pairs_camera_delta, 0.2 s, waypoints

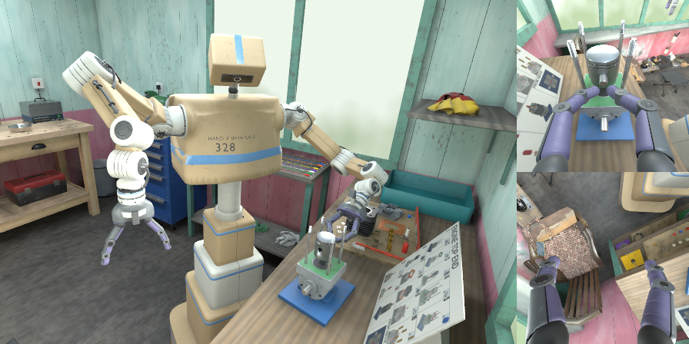R -305 202 752, -6 93 36, 87 -13 47, 126, tips 0 -74 146, 0 74 147. L 235 199 909, -61 60 -52, -77 -28 58, 10, tips 0 14 146, 0 -13 146. Base. Camera 1519, 6 -93 -36

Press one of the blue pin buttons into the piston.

R: position x=+0 y=+0 z=-1 rotation rx=-0.1 ry=+0.0 rz=+0.0 index index_x=+0 index_y=+0 index_z=+0 | L: position x=+0 y=+0 z=+0 rotation rx=+0.7 ry=+0.1 rz=-0.3 grip=-7 thumb thumb_x=+0 thumb_y=-4 thumb_z=+0 index index_x=+0 index_y=+3 index_z=+0 | base forward=+0 left=+0 turn_left=+0.0
